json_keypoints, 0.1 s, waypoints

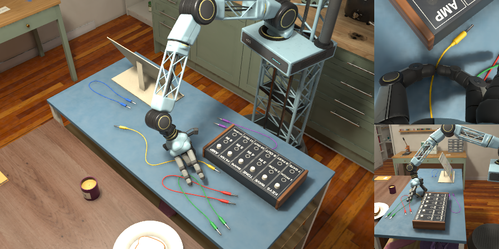R 709 273 8, -43 29 -85, 47 88 6, 0, tips 0 -15 158, 30 125 157, 0 9 160, -30 124 157. Base. Camera 1332 1197 1325, -38 -60 -70, -84 54 0
{"arm": {"points": [761.3, 238.6, 110.7, 704.6, 264.6, 7.7, 714.1, 282.4, 9.0], "thumb": [0.0, -14.5, 158.4], "index": [30.3, 124.7, 156.6], "middle": [0.0, 9.0, 160.4], "ring": [-30.3, 124.2, 157.4]}, "base": [0.0, 0.0, 0.000]}

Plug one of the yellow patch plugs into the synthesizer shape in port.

{"arm": {"points": [769.1, 222.2, 110.4, 711.9, 248.3, 7.8, 721.2, 265.9, 9.0], "thumb": [0.0, -12.4, 157.5], "index": [30.3, 124.4, 156.5], "middle": [0.0, 7.0, 160.3], "ring": [-30.3, 124.4, 156.1]}, "base": [0.2, 0.0, 0.000]}
